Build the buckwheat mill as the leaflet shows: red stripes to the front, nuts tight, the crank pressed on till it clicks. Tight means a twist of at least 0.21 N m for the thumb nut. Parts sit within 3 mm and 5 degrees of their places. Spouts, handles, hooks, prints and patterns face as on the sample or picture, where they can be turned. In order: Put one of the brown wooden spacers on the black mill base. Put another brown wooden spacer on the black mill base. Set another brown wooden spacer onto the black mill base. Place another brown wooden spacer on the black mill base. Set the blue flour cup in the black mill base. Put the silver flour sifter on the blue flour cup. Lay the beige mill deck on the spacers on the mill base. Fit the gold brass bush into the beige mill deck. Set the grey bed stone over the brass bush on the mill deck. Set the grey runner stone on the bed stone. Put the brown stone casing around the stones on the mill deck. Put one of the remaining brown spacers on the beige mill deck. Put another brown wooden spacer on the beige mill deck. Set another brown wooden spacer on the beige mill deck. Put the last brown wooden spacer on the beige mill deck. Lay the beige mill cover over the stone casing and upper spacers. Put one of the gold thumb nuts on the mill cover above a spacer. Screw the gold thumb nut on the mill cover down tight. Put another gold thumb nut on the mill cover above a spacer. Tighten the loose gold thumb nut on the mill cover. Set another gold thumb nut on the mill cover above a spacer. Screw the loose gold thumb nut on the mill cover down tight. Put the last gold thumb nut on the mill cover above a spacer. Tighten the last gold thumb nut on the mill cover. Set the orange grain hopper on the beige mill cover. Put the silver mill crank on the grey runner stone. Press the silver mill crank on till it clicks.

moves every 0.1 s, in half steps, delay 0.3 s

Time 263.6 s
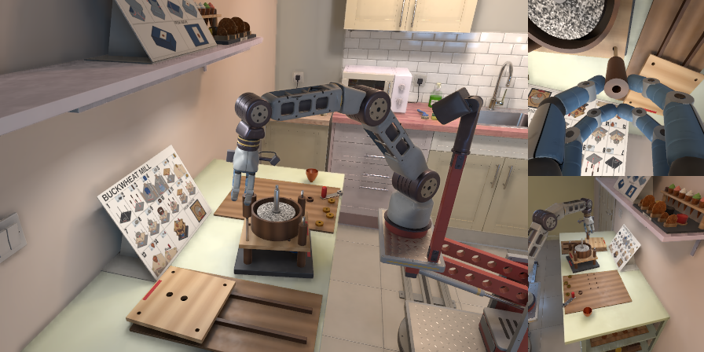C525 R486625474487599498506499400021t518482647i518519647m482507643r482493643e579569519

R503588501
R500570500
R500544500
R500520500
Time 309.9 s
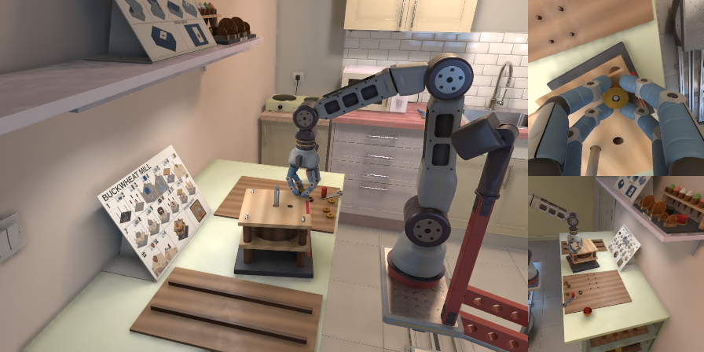C525 R533639513500600500587499450009t518487646i518511647m482511647r482489647e618542487

R498500501500596500500t500513495i500482490m500483491r500518490
R500500500500622500500t500513495i500482491m500484492r500518491
R498498501500626500500t500511495i500483491m500484492r500517491
R500496500500628500500i500484492
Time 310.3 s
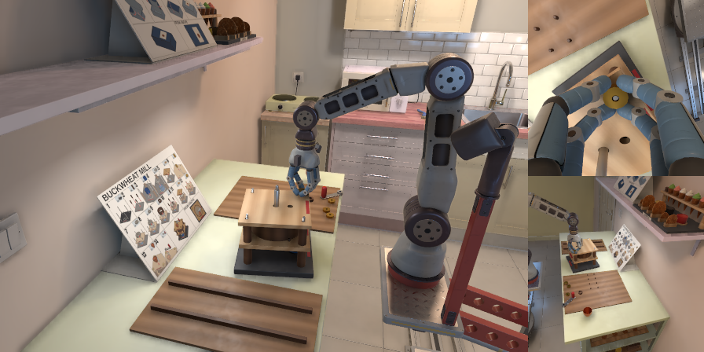C525 R533639513500600500573499432002t519489646i518507646m482507645r482493646e618542487

R500496500500628500500
R500496500500628500500m500485493
R500496500500628500500
R500496500500628500500
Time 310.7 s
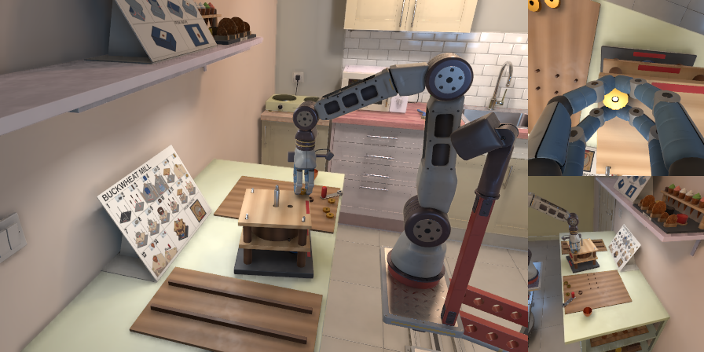C525 R533639513500600500493500400000t519493644i518504645m482504644r482496644e618542487

R500496500500628500500
R502496499500628500500
R502496499500626500500
R502496499500626500500
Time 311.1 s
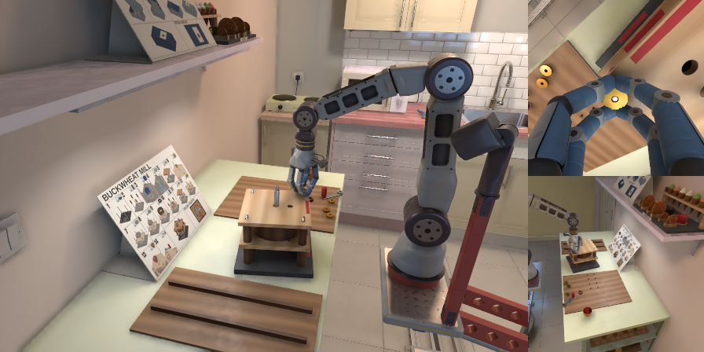C525 R533639513500600500418500443000t519494644i518504645m482504644r482496645e618542487

R501496497500628500500
R501496497500628500500
R501496497500628500500
R501496497500628500500
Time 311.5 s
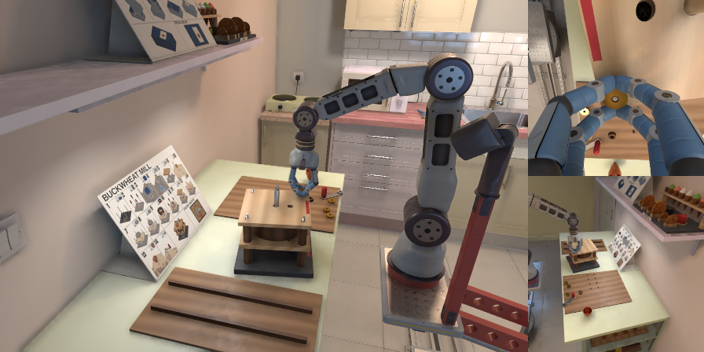C525 R533639513500600500404500528000t519494644i518504645m482504644r482496645e618542487

R499496498498628501500
R499496498498628501500
R498496496500628500500
R498496496500628500500
